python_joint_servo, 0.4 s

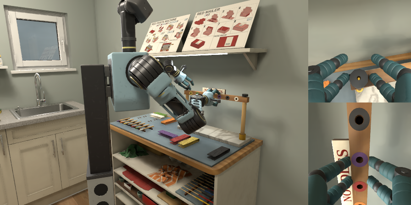R joints 42 -4 -65 75 -46 -34 -100, 601 184 1146, 87 50 1, 1 0 -100, 21, tips 19 -18 131, 19 19 131, -19 19 131, -19 -18 130. L joints 3 65 8 127 40 -78 134, 519 403 1191, 74 20 -65, 26 -97 -1, 36, tips 19 26 131, 19 -26 131, -19 -25 131, -19 25 131. Torso joints 840. Base. Camera -85 -911 1368, 25 95 -20, 96 -26 -2
right.servo_j([0.725, -0.063, -1.140, 1.304, -0.802, -0.595, -1.752])
right.gripper.move(0.021)
right.move_thumb(0.019, -0.018, 0.131)
right.move_index(0.019, 0.019, 0.131)
right.move_middle(-0.019, 0.019, 0.131)
right.move_ring(-0.019, -0.018, 0.130)
left.servo_j([0.056, 1.130, 0.147, 2.217, 0.697, -1.368, 2.330])
left.gripper.move(0.036)
left.move_thumb(0.019, 0.026, 0.131)
left.move_index(0.019, -0.026, 0.131)
left.move_middle(-0.019, -0.025, 0.131)
left.move_ring(-0.019, 0.025, 0.131)
torso.move(0.840)
base.move(0.000, 0.000, 0.000)

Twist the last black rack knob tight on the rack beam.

right.servo_j([0.724, -0.063, -1.143, 1.297, -0.803, -0.591, -1.751])
right.gripper.move(0.006)
right.move_thumb(0.019, 0.012, 0.116)
right.move_index(0.020, -0.026, 0.098)
right.move_middle(-0.018, -0.025, 0.100)
right.move_ring(-0.018, 0.028, 0.092)
left.servo_j([0.015, 1.126, 0.200, 2.209, 0.737, -1.336, 2.281])
left.gripper.move(0.020)
left.move_thumb(0.019, 0.017, 0.131)
left.move_index(0.019, -0.018, 0.131)
left.move_middle(-0.019, -0.024, 0.131)
left.move_ring(-0.019, 0.023, 0.131)
